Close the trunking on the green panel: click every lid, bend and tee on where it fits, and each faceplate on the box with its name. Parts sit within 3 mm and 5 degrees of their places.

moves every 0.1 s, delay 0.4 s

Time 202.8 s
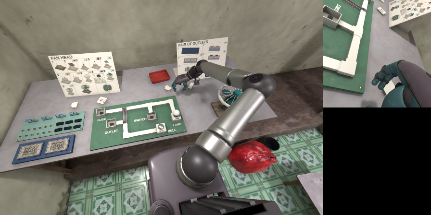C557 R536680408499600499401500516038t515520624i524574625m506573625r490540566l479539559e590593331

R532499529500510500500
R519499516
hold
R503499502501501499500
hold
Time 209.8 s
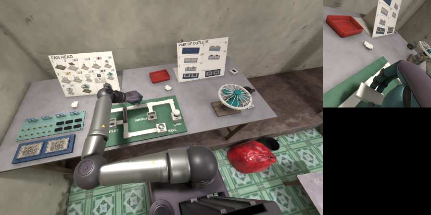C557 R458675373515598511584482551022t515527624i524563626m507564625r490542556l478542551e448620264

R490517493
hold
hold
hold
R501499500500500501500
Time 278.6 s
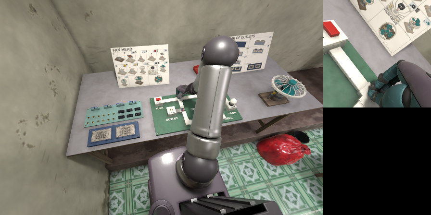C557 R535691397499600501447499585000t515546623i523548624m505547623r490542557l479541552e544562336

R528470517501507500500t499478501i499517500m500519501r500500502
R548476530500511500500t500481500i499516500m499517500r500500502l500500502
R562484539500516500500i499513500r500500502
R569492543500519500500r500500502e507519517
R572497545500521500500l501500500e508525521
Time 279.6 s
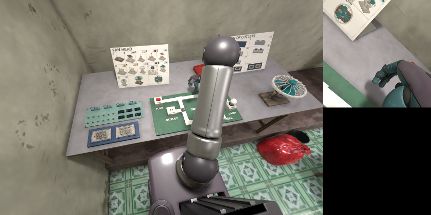C557 R562680413500600499470500595049t515515624i524578626m506579625r490540566l479539560e545562335

R573500546501522500500
R570500545501521500500
R566499542501518500500
R553500534501515499500
R538500524501510499500
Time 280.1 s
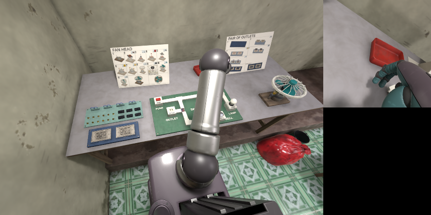C557 R592680432500600499501501600049t515514624i524578626m506579625r490540566l479539560e549578345

R522500515
R511500507501503500500
hold
hold
hold
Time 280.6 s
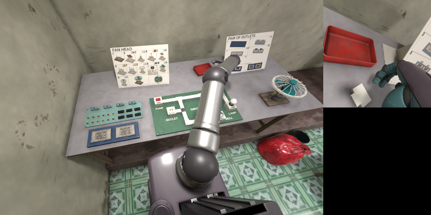C557 R614680447500600500523500597049t515514624i524578626m506579625r490540566l479539560e559602352

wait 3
R498498499
hold
hold
R499498498
hold
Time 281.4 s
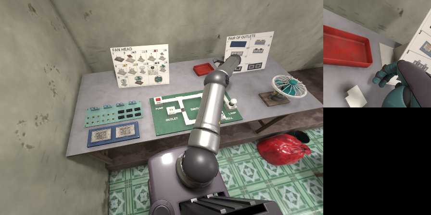C557 R616680448500600500525500597049t515514624i524578626m506579625r490540566l479539560e562606352

hold
hold
R499507499
R499516499
R499529499
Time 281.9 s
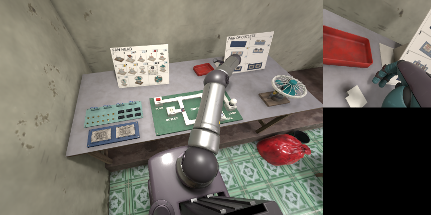C557 R616680448500600500525500597049t515514624i524578626m506579625r490540566l479539560e562606352

R499537500499500499500
R499539499
R499534499t500505500i500494500m500495500
R500525498
R499517498t500505500
Rt500504500i500499500m500496500
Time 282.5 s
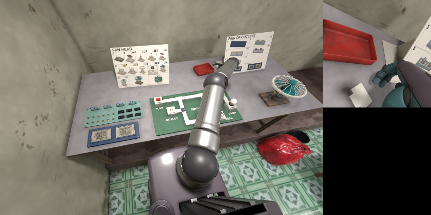C557 R616688448500600500525500597049t515514624i524578626m506579625r490540566l479539560e563611352

R499503499t500504500m500496500
Rt500504500i500501500m500496500
Rt500504500m500496500
Rt500499500m500496500
Rm500496500
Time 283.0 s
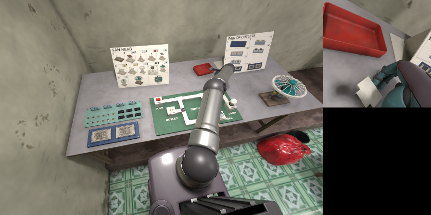C557 R616698448500600499525501597039t515520624i524573626m506574625r490540566l479539560e564618352

Rm500496500
Rm500496500
Rm500496500
Rm500498500
Rt500507499i500497499m500498499
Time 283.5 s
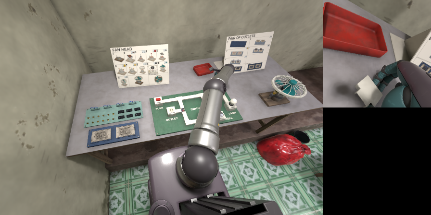C557 R616698448501600500525500597034t515521624i524573625m506567625r490540566l479539560e564619352

Rt501514497i500493499m500496498r500500497l500500497
R499495498t501518496i499492498m500494497
R499487498t501515497i499494499r500500497l501500497e496492502
R495478494500501500500i499494499m500493497r500500497l501501498e486477504
R488472487500502500500t501512498l501501498e475460505
R477473475500505501500m500493498r500500497l500500498
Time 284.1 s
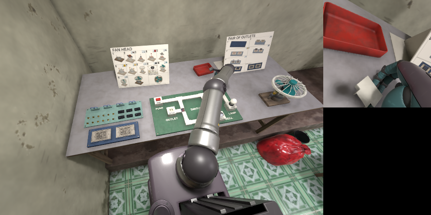C557 R616698448500600500525500597031t515522624i524571625m506564625r490540565l479539559e564619352

R466478463499508502500r500500497l500500498
R456485452498511502500i500495499l500500498
R450491445497513502500r500501497l500501498
R446494440496515502500e446444485
R445496438496516503500e446451482
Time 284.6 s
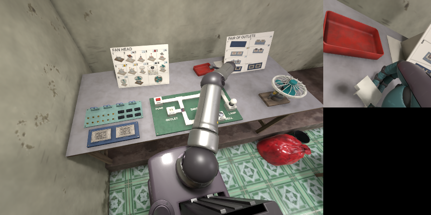C557 R613691445500600499527500596030t515523624i523571625m506564625r490540561l479540555e558607353

R445496438497517503500t501512498r500501499l500501498e446458480
R446496438497518503500e447463478
R446496438497518504500e446468476
R447496438497518504500r499502499e445474474
R447496438497518504500e443479472
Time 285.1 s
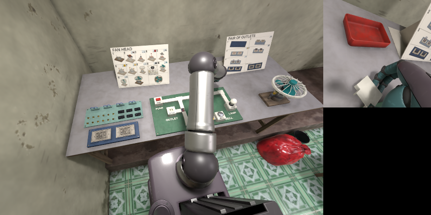C557 R594687424497600497544504590030t515523624i524571625m507564625r490541557l478541552e538581348

R447496439497518504500e440484469
R447496439498517504500e437488466
R447497439498516504500e435493462
R449499440498515503500e437497460
R451501443498514503500e441501459
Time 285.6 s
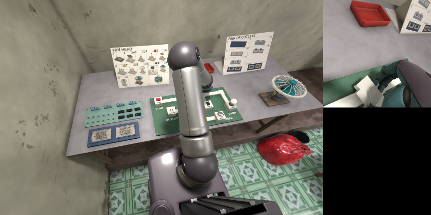C557 R572686400491599495564510576030t515523624i524571625m507564625r490543556l478542551e517567338

R460506453499511502500e454503468
R474511468e475504483
R487513483500504501500e492503497
Re500502502
R499505497
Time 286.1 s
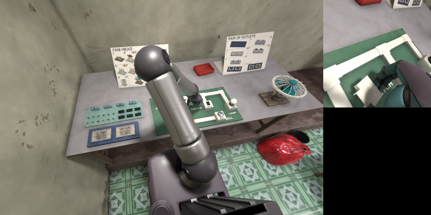C557 R550684376485599495579515560030t515523624i524571625m507564625r490543556l478542550e494562323

hold
hold
hold
hold
hold
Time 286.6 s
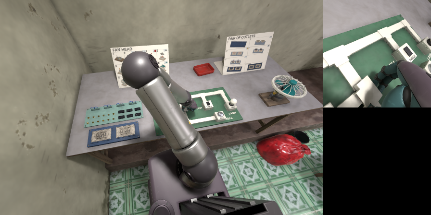C557 R543688368483599496582516555030t515523624i524571625m507564625r490543556l478542550e488563319

R503500500
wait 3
R501500499
Rt502512497i499496499
hold
R501502499t503516496i499494499m499492496
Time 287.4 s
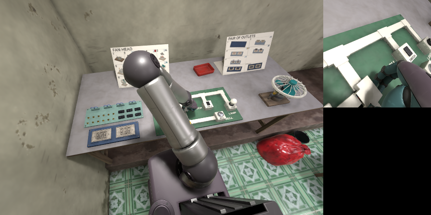C557 R543689368483598496582516554030t515523624i524571625m507564625r490543556l478542550e489563319

R500505499499501500500t502516496i499493499m499491496
R500507498499502500500t501517496i499492499m499490496
R500508499
R499506499
R497504498
R495503497502500499500e510493501
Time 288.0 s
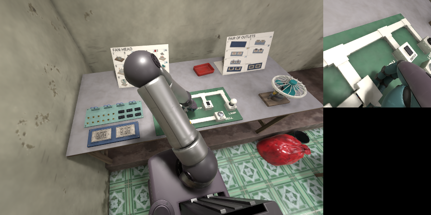C557 R543690368483598496583516554029t516523624i523571625m506564625r490543556l478542550e489563320

R495503495505501497500e543475507
R497502495508501495500e571466512
R497500496511501494500e569473513
R496499500511500495500e547486510
R496498504e526495507
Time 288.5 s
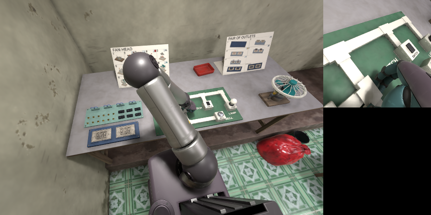C557 R542692367484599497583515553029t516523624i523571625m506564625r490543556l478542550e488565321

R497499507502499497500t500514497m500491497e504501503
R497499507496500494500t500515496i500492498m500490496e487504499
R496500506491500491500e486505499
R497502504491500492500e491505501
R499504501
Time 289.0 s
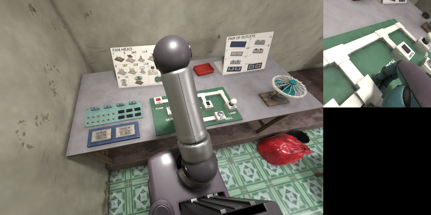C557 R541692367491599509585503553028t516524624i523571626m506564625r490543556l478542550e509556325

R501505500497499499500
R501505500
R501503500
hold
hold
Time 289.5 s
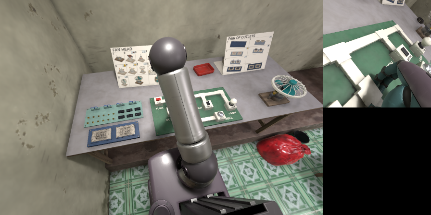C557 R542693368500600500585500553028t515523624i523570625m506564625r490543556l478542550e506558326

Rt500514497i500495499m500492497
Rt500506499i500498500m500497499
R501501500t500499500i500501500m500501500
Rt500497500i500503500m500503500
Rt500496500i500505500m500505500
Rm500504500
Rt500498500i500501500
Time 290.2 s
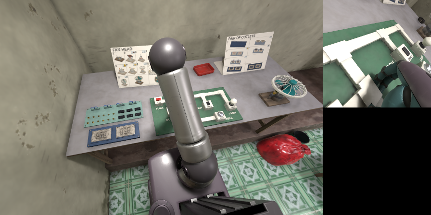C557 R542693368500600499585501553029t516523624i523570625m506564625r490543556l478542550e506558326

Rt500500501m500506500r500499502l500499501
Rr500498506l501498505
R501499499t500501500i501500500r500499504l500498504
R501498499i500501500r501497504l501499506
R501493499r500498504
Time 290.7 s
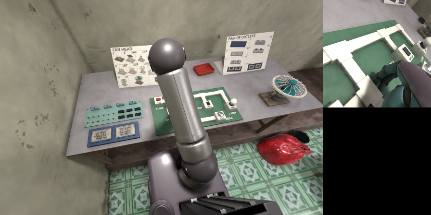C557 R542694368500600499585501553038t515519624i523575625m506569625r490543556l478542550e506559326

R500487499t500504500i500497500m500497500r500499505l501499504
R499485502t500505500i500496500m500496500
R496488504i500496500m500496500
R495493507t499504500i500496500m500496500l500500501
R493498508t499503500i500496500m500496500r500500501
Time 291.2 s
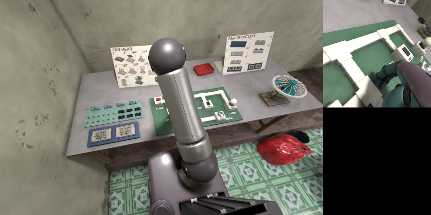C557 R542693368500600499585501553040t515519624i523575625m506574625r490540562l479540557e506558326

R495500506t500503500i500496500m500496500
Rt500503500i500498500m500499500
Rt500501500i500498500m501499500
Rt500505499i500497500m500498500r500500499l500500499
Rt500501500i500499500m500499500r500501500l501500500
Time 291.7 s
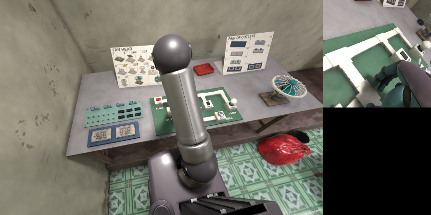C557 R540689370500600499585501553028t515525624i524569625m506568625r490540566l479539560e509555323

Rr500501500
Rt500503500i500496500m500496500r500500501
hold
Rt500504500i500495500m500496500
Rt500503500i500495500m500496500
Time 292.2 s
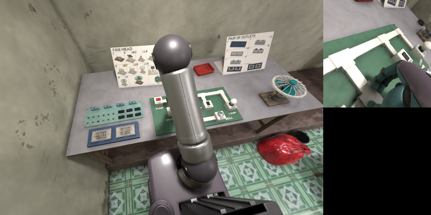C557 R539689371500600499585501553020t515529624i524565625m506565625r490540566l479539560e509555324

Rt500503500i500495500m500496500
Rt500503500i500495500m500496500
Rt500503500i500495500m500496500
Rt500503500i500495500m500496500
Rt500503500i500495500m500496500
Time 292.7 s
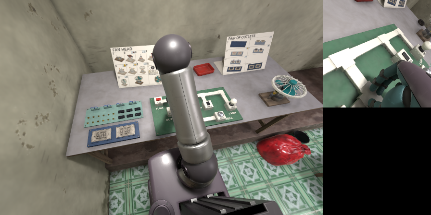C557 R539689371500600499585501553011t515533624i524559625m506560625r490540567l479539560e509555324

Rt500504500m500495500
R501500499
R501503499t501509497i499494498m500496498r500500499l500500499
R501506499t503527487i496486493m499488492r500500497l500500498
R501509500t505538477i494480489m498482488l500500497
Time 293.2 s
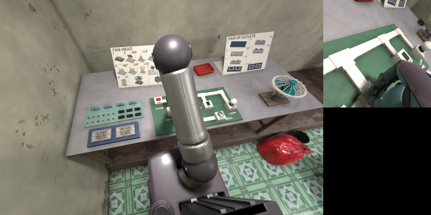C557 R539689371500600499585501553000t515538624i524552626m506554625r490540567l479539560e509555324

R500512499t504529485i495486493m499487493r500500497l501500497
R499516499t503519491i497491495m499492496r500500497
R499518498t501509496i499496499m499497499r500500497l501501497
R497519498t502507497i498499500m500498499r500500497
R497520498t505527485i496489495m500489493r500500497l500500498
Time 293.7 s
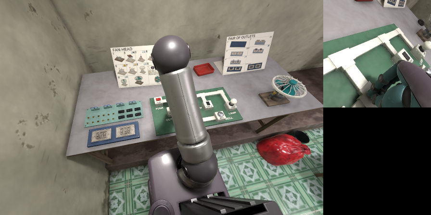C557 R540690371500600500585500553000t515545622i523547624m506548623r490540564l479539558e508556325

Rt509542469i493481487m499479485r500501497l500500498
Rt511543467i494479486m498478484l500500498
Ri495478485r500501498l500501498
Rt510541468i494480487
Rt509541469i494481488m498480486r499501498l500501499
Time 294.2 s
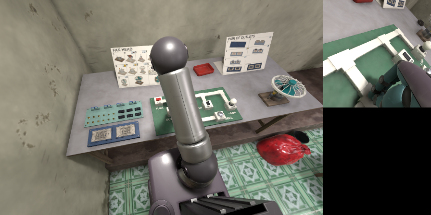C557 R540691373500600501585499553000t513545622i521545624m506549623r490540560l479540554e507557327

Rt509540471i494482489l500501499
R496514496t508534477i495486491m498483489
R496508496t506530482i496488493m499486491r500501499
R496502496t505522488i498493496m499491494r500501501l500500501
R496495496t502504498i500505500m500503499r500499505l501499503
R497487498t501486503i501517503m500513502l501498507
R499476499500499500500t499489504i499513503m500508502r500498508l500499504
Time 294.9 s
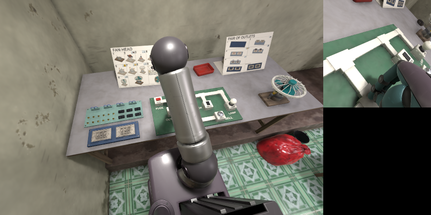C557 R540691373500600501585499553000t514547621i522543622m506548623r490542556l478541551e507557327

R507464498500492500500t500478504i500516502m500515502
R514455498500482500500t500473502i500523500m500522501r500500504l500500502e522466462
R522452498500473500500t500466500i500531499m499531500
R525454498501467500500t500472500i499527500m499527500
R525461496500467500500l500500501
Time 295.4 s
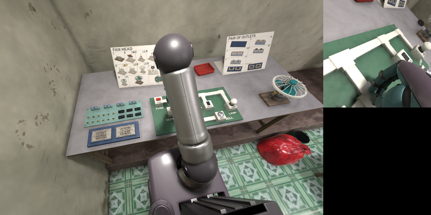C557 R539688371500600499585500553003t515540623i524557625m506558624r490540562l479539556e511554322

R523469495500469500500i499506500l500500501
R521474495500473500500
R520478496500475500500l501500501
R519480497500478500500
R518483498500481500500
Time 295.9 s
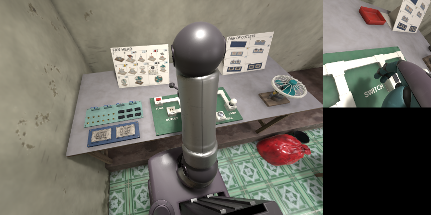C557 R547670371500600500561500579076t515501625i524593626m506593626r490540566l478539558e521541306

R516486498500483500500
R516488498500485500500
R516489498501486500500
R517490498501486500500
R519490498501485500500
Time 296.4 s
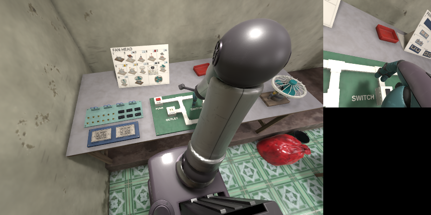C557 R554661370500600499531501595080t515499625i523594626m506595625r490540566l479539559e538536295

R523490497500482500500
R531491497500478501500
R541491496501475501500e559519472
R557493495501480501500e556522473
R571495493501487501500e548522477
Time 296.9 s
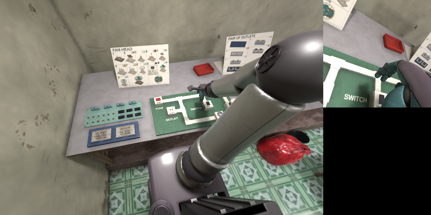C557 R560657369501600500510500599080t515499625i523594626m506595625r490540566l479539559e554536287

R579498492
R578499492
R565500493
R548500494
R528500496
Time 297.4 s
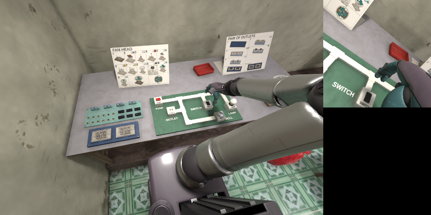C557 R578654368500600500482500598080t515499625i523594626m506595625r490540566l479539559e575543277

hold
R504500499
hold
hold
hold
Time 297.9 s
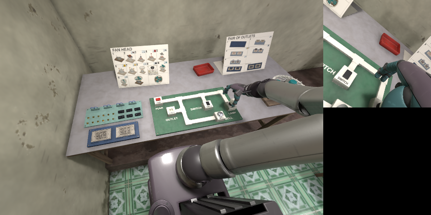C557 R603654366499600500480500598080t515499625i523594626m506595625r490540566l479539559e586550274

hold
hold
R498499500
R497499500
hold
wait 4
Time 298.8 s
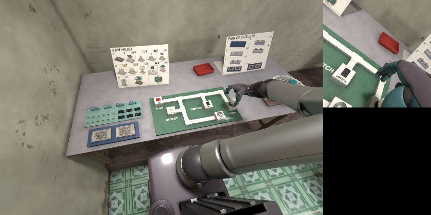C557 R604654366499600500480500598080t515499625i523594626m506595625r490540566l479539559e586550274

hold
hold
hold
hold
hold
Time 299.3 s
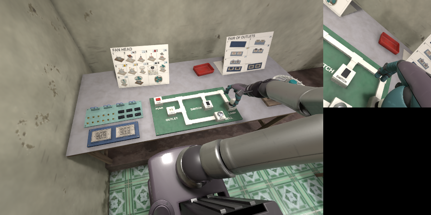C557 R603654366499600500480500598080t515499625i523594626m506595625r490540566l479539559e586550274

hold
hold
hold
hold
hold
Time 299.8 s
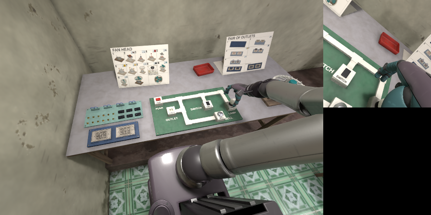C557 R603654366499600500480500598080t515499625i523594626m506595625r490540566l479539559e586550274

done
